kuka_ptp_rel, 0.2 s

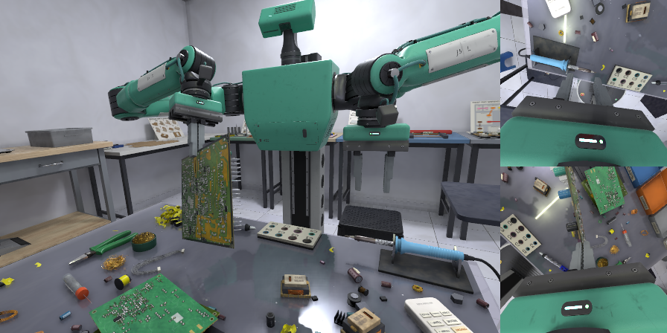R joints 89 33 -79 113 75 -87 18, 577 -61 254, 35 16 -92, 83 -51 23, 2. L joints 118 59 -123 123 97 -76 59, 472 291 177, -1 1 -100, 0 -100 -1, 40. Torso joints 564. Base. Camera 1018 289 333, -88 -43 -21, -43 90 -5

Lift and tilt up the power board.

R: PTP_REL {A1 -1.45, A2 1.51, A3 2.47, A4 -2.57, A5 5.39, A6 1.14, A7 0.88}
R: GRIP(0.0)
L: PTP_REL {A1 0.09, A2 -0.03, A3 0.05, A4 -0.03, A5 0.12, A6 -0.09, A7 -0.02}
SET_torso({t1 -0.9})
